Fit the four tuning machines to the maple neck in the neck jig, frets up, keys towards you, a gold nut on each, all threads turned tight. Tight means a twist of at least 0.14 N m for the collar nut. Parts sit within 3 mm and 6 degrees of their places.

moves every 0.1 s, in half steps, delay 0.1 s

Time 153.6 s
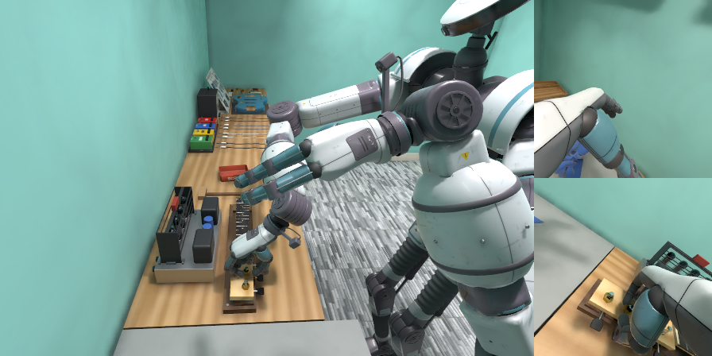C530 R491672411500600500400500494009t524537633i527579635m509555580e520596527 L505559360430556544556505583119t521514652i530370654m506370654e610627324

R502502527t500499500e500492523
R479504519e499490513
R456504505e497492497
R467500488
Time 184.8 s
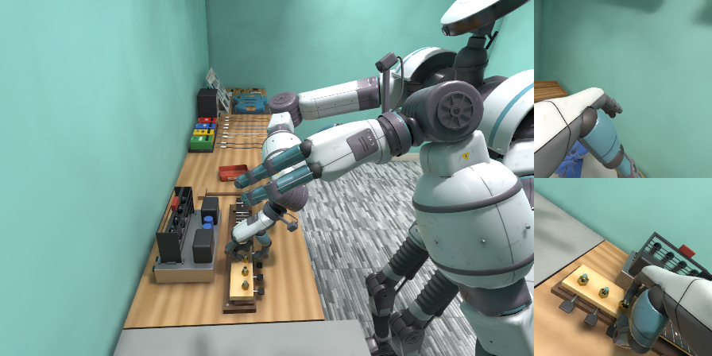C530 R490672428499600501400499493014t525535633i526584636m509555593e521591542 L505559360430556544556505583119t521514652i530370654m506370654e610627324

hold
Ri500496499
R497502500i500495499
R474502498
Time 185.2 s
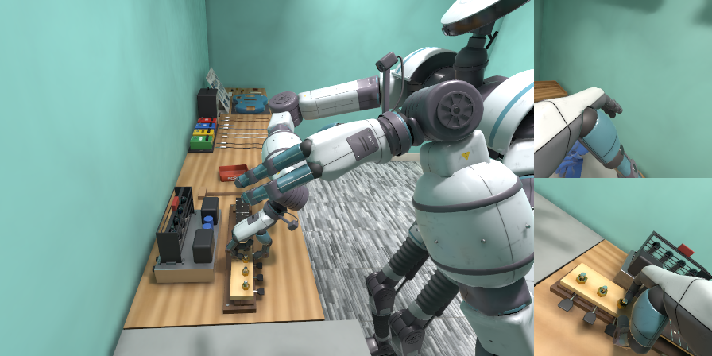C530 R490672428499600501400500493014t525534633i525583635m509555593e522591543 L505559360430556544556505583119t521514652i530370654m506370654e610627324

R455502495e494490489
R469500486i500499500
R494498477i500502500
R502500472
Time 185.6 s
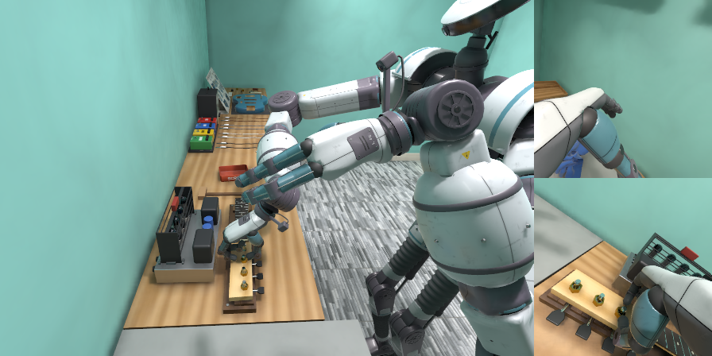C530 R484672426500600501400500493013t523534633i526579635m509555593e521590541 L505559360430556544556505583119t521514652i530370654m506370654e610627324

R499502472t501501500
R521502484t501502500
R544502501e501504501
R533500515
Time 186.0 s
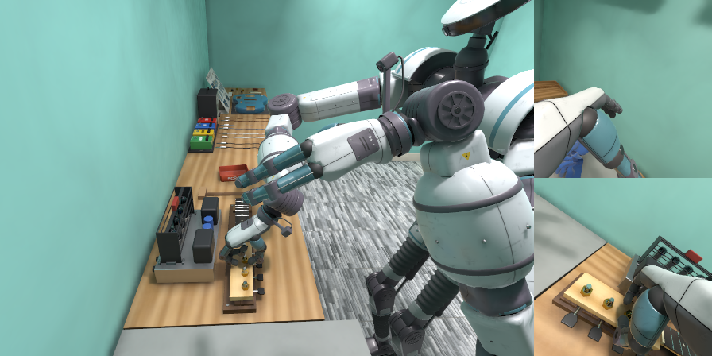C530 R487672422500600501400500493013t524535633i526581635m509555592e520591537 L505559360430556544556505583119t521514652i530370654m506370654e610627324

R510504524t500499500
R501504528t500499500
R501504528
R479502516
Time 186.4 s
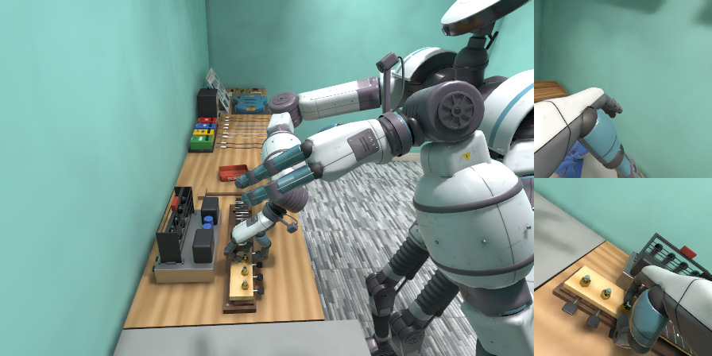C530 R490672426499600501400499493014t524535633i526584635m509555593e521591541 L505559360430556544556505583119t521514652i530370654m506370654e610627324

R456500502i500497500e497490494
R469498486
R495498476
R504504470t501502500
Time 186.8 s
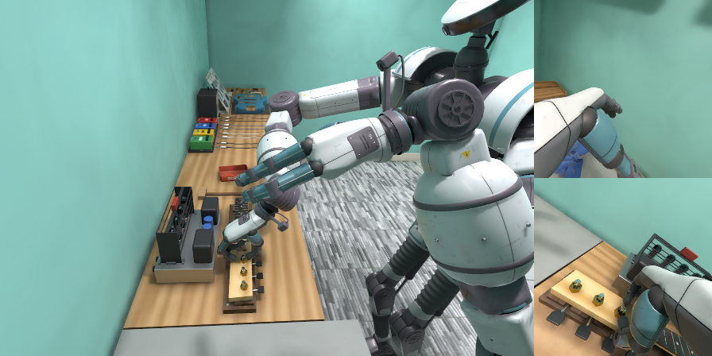C530 R484672426500600501400500493014t523533633i526581635m509555593e521590541 L505559360430556544556505583119t521514652i530370654m506370654e610627324

R499502472i500501500
R521502487t502502500
R544502503t502503499e500504503
R533500515e502498513
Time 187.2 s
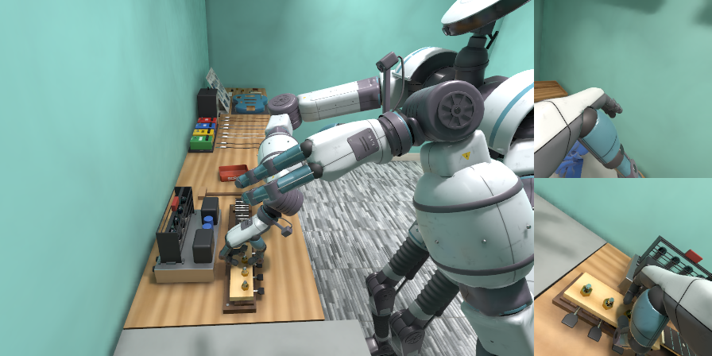C530 R487672422500600501400500493013t524535634i526582635m509555592e520592537 L505559360430556544556505583119t521514652i530370654m506370654e610627324

R509502522t499500500
R500502525
R502504527i500497499
R479502516t500499500
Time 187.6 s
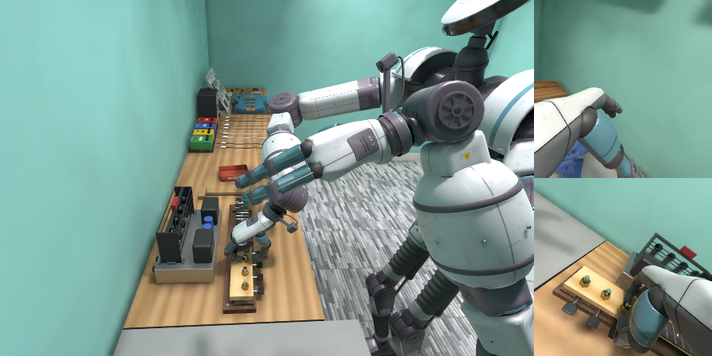C530 R490672426499600501400499493014t524535633i526584636m509555593e521591541 L505559360430556544556505583119t521514652i530370654m506370654e610627324

R456502502i500496499e496492496
R469500486
R495500476i499500500
R501500470i500501500
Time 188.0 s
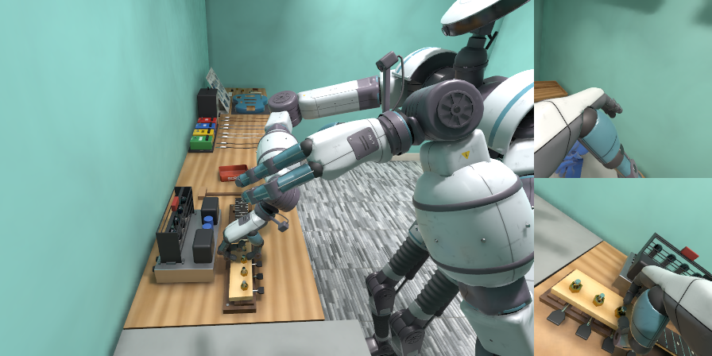C530 R484672426500600501400500493014t523533633i526581635m509555593e521590541 L505559360430556544556505583119t521514652i530370654m506370654e610627324

R499500472t502502499
R521502487
R544502503t502502499e503502503
R533500515t501501500
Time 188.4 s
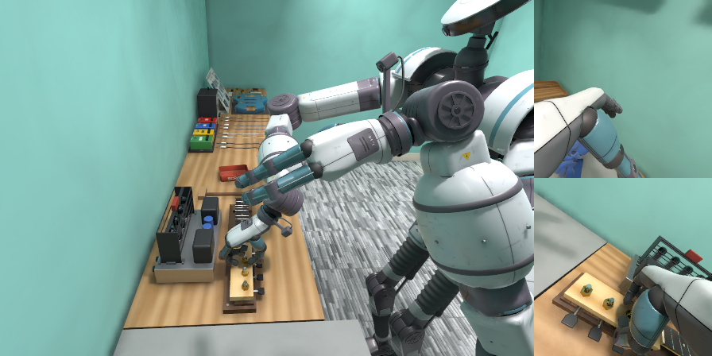C530 R487672422500600501400500493013t524535633i526582635m509555592e520592537 L505559360430556544556505583119t521514652i530370654m506370654e610627324

R510504521t500500501
R502504527
R501504528t499500500
R478502517i500496500
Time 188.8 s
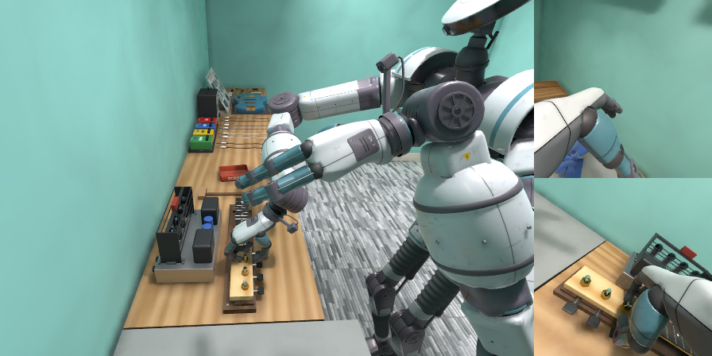C530 R490672426499600501400499493014t525535634i526585636m509555593e521591541 L505559360430556544556505583119t521514652i530370654m506370654e611627324

R456500502e496492496
R469498486i500498500
R495500476
R501502470i500501500
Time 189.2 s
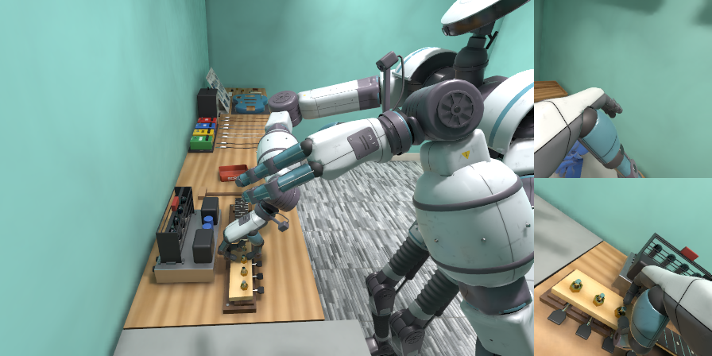C530 R484672426500600501400500493014t522533634i526581635m509555593e521590541 L505559360430556544556505583119t521514652i530370654m506370654e610627324

R498502470t502502500
R520500486t503502500
R544500503e501502501
R533500515
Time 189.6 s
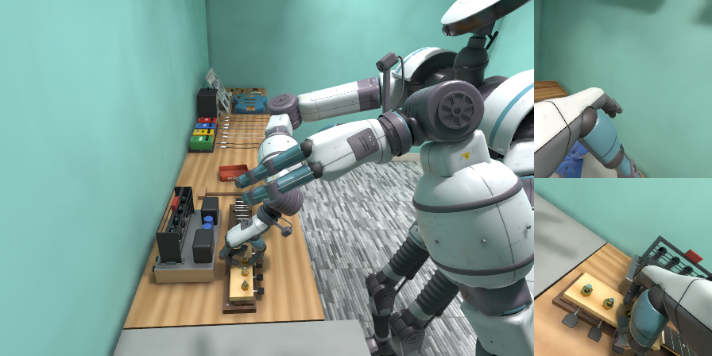C530 R487672422500600501400500493013t525535634i526582635m509555592e520592537 L505559360430556544556505583119t521514652i530370654m506370654e610627324

R509502522t499500500
R500504525
R505504527
R509502517i500497499
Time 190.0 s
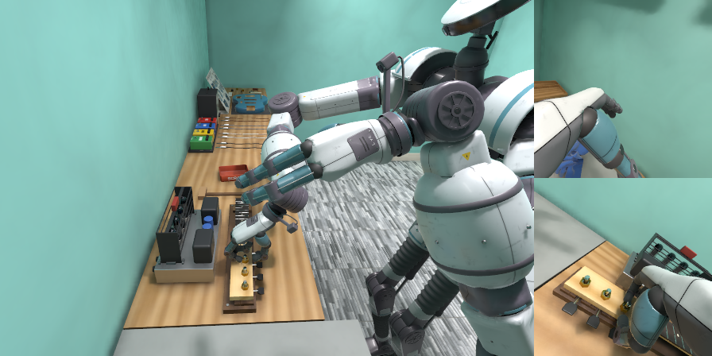C530 R490672426499600501400499493014t524535633i526584636m509555593e521591541 L505559360430556544556505583119t521514652i530370654m506370654e610627324

Ri500496499
Ri500495499
hold
R499502501
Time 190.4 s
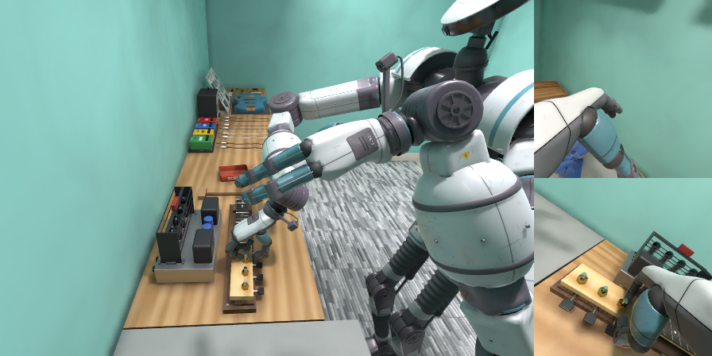C530 R490672428499600501400499493014t524535633i525584636m509555593e521591543 L505559360430556544556505583119t521514652i530370654m506370654e610627324

R474502498i500494499
R453502494e496490487
R469500486i500498499
R495500479i499502500
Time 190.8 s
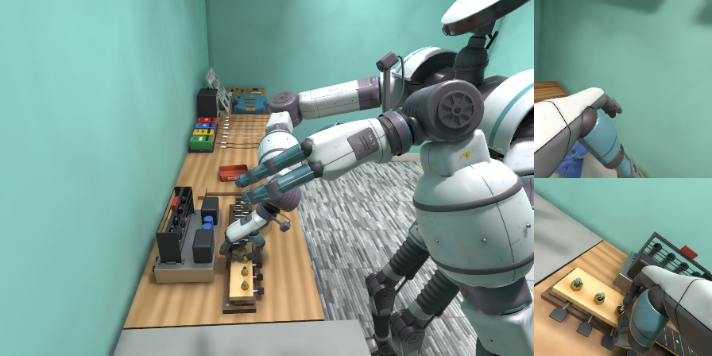C530 R484672427500600501400500493013t523533634i526578635m509555593e521591542 L505559360430556544556505583119t521514652i530370654m506370654e610627324

R502504472t502502499i500503500
R498502470t503502499
R518502484
R542502502t502502499e499502501
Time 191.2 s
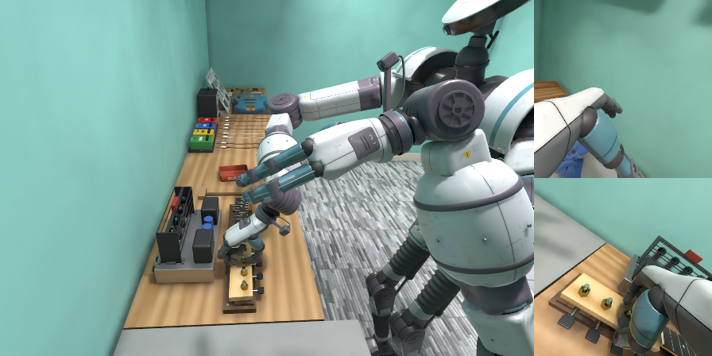C530 R485672422500600501400500493013t524534634i526581635m509555593e520591537 L505559360430556544556505583119t521514652i530370654m506370654e611627324

R533500515t500501500e500498511
R512504522t499500500i499501501
R502502527t499499500m500499501
R502504527i500498500
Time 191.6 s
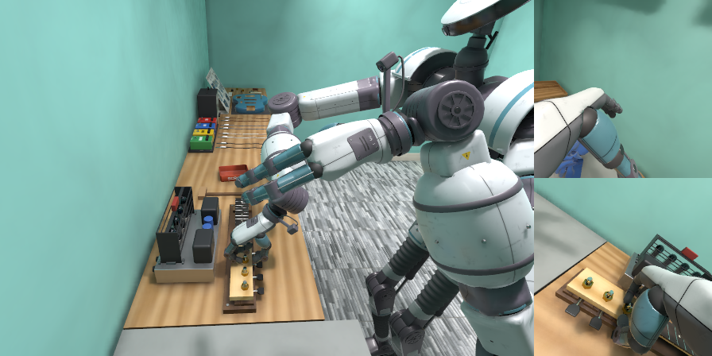C530 R490672425499600501400499493013t524535633i526584636m509555593e520591539 L505559360430556544556505583119t521514652i530370654m506370654e610627324

R478502515i500497499
R456502502i500496499e497492494
R469500486
R495500476
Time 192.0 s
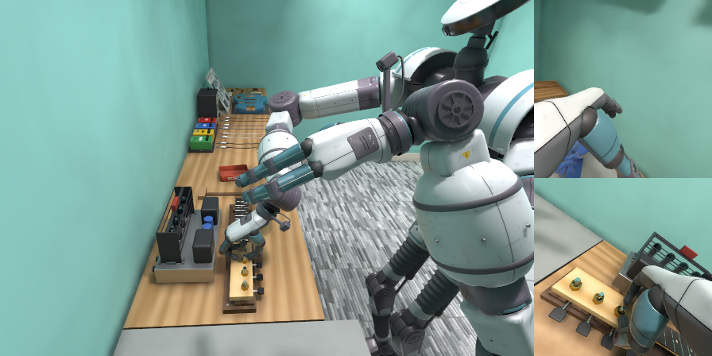C530 R484672427500600501400500493014t524533633i526581635m509554593e521590542 L505559360430556544556505583119t521514652i530370654m506370654e610627324

R501502470i500501500
R498502470t503503500
R521502484
R542502502t503503499e501504501
